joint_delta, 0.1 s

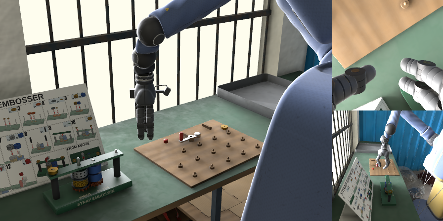R joints 127 17 -126 109 -56 26 37, 714 -22 957, -1 1 -100, -78 63 1, 34, tips 0 -29 176, 15 28 178, -15 28 178. Torso joints 591. Camera -291 751 1581, 70 -60 -40, -65 -76 0

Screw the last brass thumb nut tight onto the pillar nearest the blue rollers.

R519541451527518486317501t500500500i500500500m500500500
